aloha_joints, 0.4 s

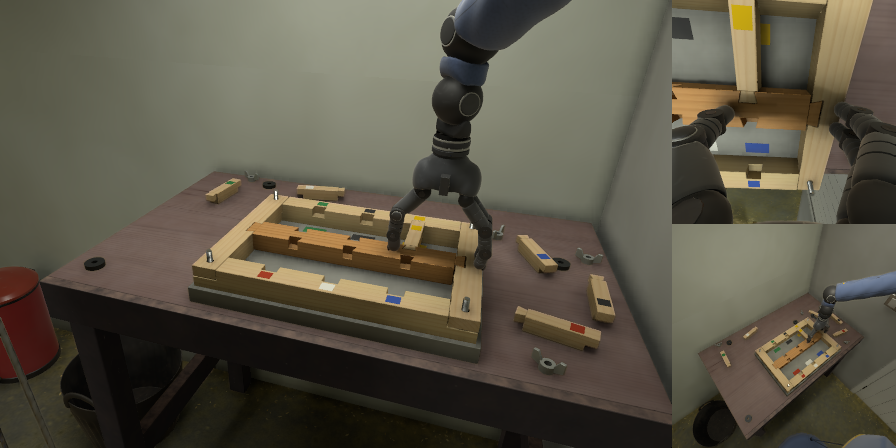R joints 93 69 -124 104 -60 -6 -145, 610 -558 92, 0 0 -100, -4 -100 0, 132, tips 0 -78 176, 15 76 178, -15 76 178. Torso joints 911. Base. Camera -142 -558 499, 87 22 -45, 26 -97 3
[1.630, 1.208, -2.165, 1.816, -1.044, -0.111, -2.531, 0.86, 0.000, -0.078, 0.176, 0.015, 0.076, 0.178, -0.015, 0.076, 0.178, 0.911, 0.000, 0.000, 0.000]

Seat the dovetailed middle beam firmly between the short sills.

[1.640, 1.220, -2.156, 1.831, -1.064, -0.103, -2.528, 0.83, 0.000, -0.075, 0.177, 0.015, 0.074, 0.179, -0.015, 0.074, 0.179, 0.910, 0.000, 0.000, 0.000]
